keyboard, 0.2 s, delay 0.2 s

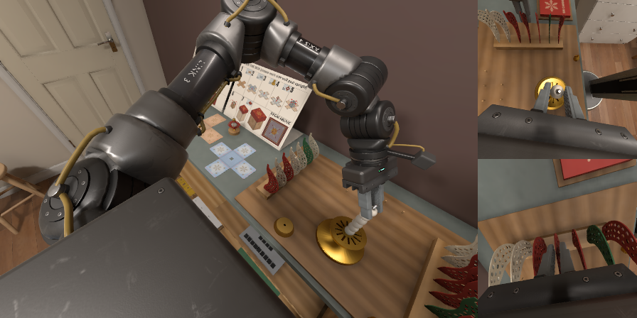R 531 478 72, 0 100 0, -75 0 -66, 11. L 307 386 207, 25 84 -49, -89 0 -45, 26. Base. Camera 594, 0 72 69, 100 0 0

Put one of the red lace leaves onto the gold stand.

R> r5 x11 L> a1 r4 w1 z12
